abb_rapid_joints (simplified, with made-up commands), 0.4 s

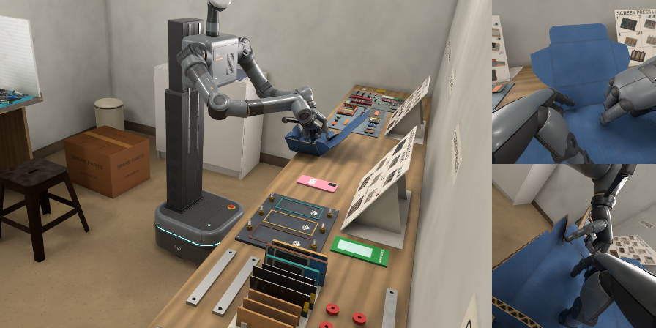R joints 47 31 -43 82 76 -62 -56, 638 -24 840, 25 4 -97, -3 100 4, 41, tips 15 7 124, 27 86 125, 6 44 74, -13 40 66. L joints 19 28 -32 105 20 -61 69, 615 81 852, 9 -52 -85, -97 -23 3, 70, tips 17 11 122, 29 -106 123, 6 -44 75, -13 -40 66. Torso joints 630. Base. Camera 1229 -1762 1574, -43 80 -43, 86 50 7
T_ROB_R: MoveAbsJ [47.3,30.8,-43.4,81.9,75.8,-61.6,-56.2], v10, fine, tool0;
T_ROB_R: g_MoveTo 41.4;
T_ROB_R: Set_thumb [15.1,7.1,123.9];
T_ROB_R: Set_index [27.2,86.3,124.9];
T_ROB_R: Set_middle [5.6,43.9,74.0];
T_ROB_R: Set_ring [-13.1,40.0,65.9];
T_ROB_L: MoveAbsJ [19.4,28.0,-31.8,105.1,19.6,-60.9,68.5], v10, fine, tool0;
T_ROB_L: g_MoveTo 69.7;
T_ROB_L: Set_thumb [17.2,11.2,122.3];
T_ROB_L: Set_index [29.1,-106.3,123.3];
T_ROB_L: Set_middle [5.6,-43.7,74.6];
T_ROB_L: Set_ring [-13.1,-39.9,66.4];
Set_torso [630.0];
Set_base [0.0,0.0,0.0];

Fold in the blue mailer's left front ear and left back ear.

T_ROB_R: MoveAbsJ [47.0,30.1,-44.0,79.8,75.8,-61.2,-57.4], v30, fine, tool0;
T_ROB_R: g_MoveTo 44.2;
T_ROB_R: Set_thumb [17.1,4.8,124.0];
T_ROB_R: Set_index [27.2,88.2,125.6];
T_ROB_R: Set_middle [5.6,43.9,74.1];
T_ROB_R: Set_ring [-13.2,40.0,65.2];
T_ROB_L: MoveAbsJ [17.6,32.3,-29.4,106.8,23.9,-59.5,66.5], v100, fine, tool0;
T_ROB_L: g_MoveTo 63.6;
T_ROB_L: Set_thumb [17.1,7.4,123.3];
T_ROB_L: Set_index [29.1,-99.8,125.2];
T_ROB_L: Set_middle [5.6,-43.8,74.7];
T_ROB_L: Set_ring [-13.1,-40.1,66.5];
